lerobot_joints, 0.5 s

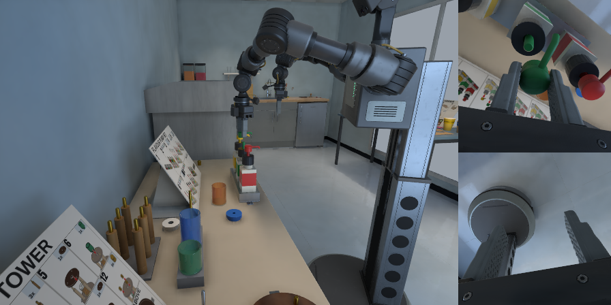R joints 124 44 -121 122 -72 17 156, 452 -311 300, 0 0 -100, 14 -99 0, 64. L joints 112 15 -120 91 -66 21 -151, 563 152 258, 0 0 -100, -69 73 0, 30. Torso joints 805. Base. Camera 331 1155 486, 26 -92 -29, -96 -27 -1
{"right_j1.pos": 124.1, "right_j2.pos": 43.9, "right_j3.pos": -120.6, "right_j4.pos": 122.0, "right_j5.pos": -72.5, "right_j6.pos": 17.0, "right_j7.pos": 156.1, "right_grip.pos": 58, "left_j1.pos": 112.4, "left_j2.pos": 14.9, "left_j3.pos": -120.1, "left_j4.pos": 91.2, "left_j5.pos": -65.7, "left_j6.pos": 21.1, "left_j7.pos": -151.4, "left_grip.pos": 27, "t1.pos": 804.8, "forward.pos": 0.0, "left.pos": 0.0, "turn_left.pos": 0.0}

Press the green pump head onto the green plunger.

{"right_j1.pos": 124.1, "right_j2.pos": 43.9, "right_j3.pos": -120.6, "right_j4.pos": 121.9, "right_j5.pos": -72.4, "right_j6.pos": 17.0, "right_j7.pos": 156.0, "right_grip.pos": 58, "left_j1.pos": 112.0, "left_j2.pos": 12.6, "left_j3.pos": -121.0, "left_j4.pos": 89.5, "left_j5.pos": -64.1, "left_j6.pos": 21.6, "left_j7.pos": -159.4, "left_grip.pos": 19, "t1.pos": 804.7, "forward.pos": 0.0, "left.pos": 0.0, "turn_left.pos": 0.0}
